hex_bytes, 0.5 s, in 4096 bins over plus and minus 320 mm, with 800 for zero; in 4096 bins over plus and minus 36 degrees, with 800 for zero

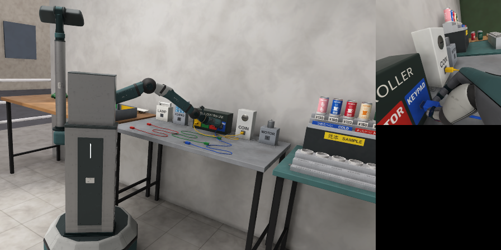R 263 439 1947, 42 59 69, 87 -6 -48, 4, tips 16 33 124, 16 59 126, 6 45 63. Base. Camera 1293, 2 22 98, 100 -9 0

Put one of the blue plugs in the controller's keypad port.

8297F283C8248077F2FFF8068197EF8067E77EB8008008008008007FD
